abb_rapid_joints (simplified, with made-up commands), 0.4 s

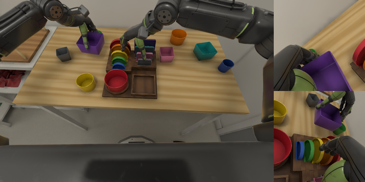R joints 92 30 -90 99 85 -55 15, 486 8 138, -3 1 -100, 54 84 -1, 95, tips 15 -6 125, 21 102 125, 4 106 125, -12 107 121, -28 104 102. L joints 79 48 -73 90 67 -64 33, 599 214 126, -1 -9 -100, -98 20 -1, 96, tips 15 14 122, 21 -105 124, 4 -101 126, -12 -102 122, -28 -96 106. Torso joints 408. Base. Head -1 61. Camera 90 0 509, 49 -1 -87, -1 -100 0
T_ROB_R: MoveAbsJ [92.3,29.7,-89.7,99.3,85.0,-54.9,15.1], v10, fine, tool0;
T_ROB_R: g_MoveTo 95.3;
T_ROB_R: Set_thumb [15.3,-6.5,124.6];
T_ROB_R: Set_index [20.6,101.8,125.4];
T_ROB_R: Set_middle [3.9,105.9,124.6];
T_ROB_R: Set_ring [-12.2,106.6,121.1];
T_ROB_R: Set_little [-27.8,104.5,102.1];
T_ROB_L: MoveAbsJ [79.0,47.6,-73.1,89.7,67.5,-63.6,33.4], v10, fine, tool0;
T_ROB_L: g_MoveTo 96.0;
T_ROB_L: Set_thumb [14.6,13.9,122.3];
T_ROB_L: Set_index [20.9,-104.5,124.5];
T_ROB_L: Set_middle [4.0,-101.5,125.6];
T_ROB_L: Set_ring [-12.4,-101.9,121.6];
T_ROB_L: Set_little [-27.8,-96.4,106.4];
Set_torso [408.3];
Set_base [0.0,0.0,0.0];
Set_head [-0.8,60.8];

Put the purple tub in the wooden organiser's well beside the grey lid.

T_ROB_R: MoveAbsJ [94.3,34.7,-91.4,89.7,81.4,-56.2,22.6], v300, fine, tool0;
T_ROB_R: g_MoveTo 96.0;
T_ROB_R: Set_thumb [15.0,-12.0,123.0];
T_ROB_R: Set_index [20.7,105.7,123.8];
T_ROB_R: Set_middle [3.7,106.7,125.3];
T_ROB_R: Set_ring [-12.2,106.4,121.2];
T_ROB_R: Set_little [-27.8,104.5,102.3];
T_ROB_L: MoveAbsJ [86.9,47.9,-73.2,98.2,84.4,-67.1,17.1], v300, fine, tool0;
T_ROB_L: g_MoveTo 86.7;
T_ROB_L: Set_thumb [15.0,-9.6,127.9];
T_ROB_L: Set_index [20.2,-92.6,127.5];
T_ROB_L: Set_middle [4.1,-97.8,126.2];
T_ROB_L: Set_ring [-12.3,-100.8,121.8];
T_ROB_L: Set_little [-28.0,-96.7,106.3];
Set_torso [407.2];
Set_base [0.1,0.1,0.0];
Set_head [-0.6,60.8];
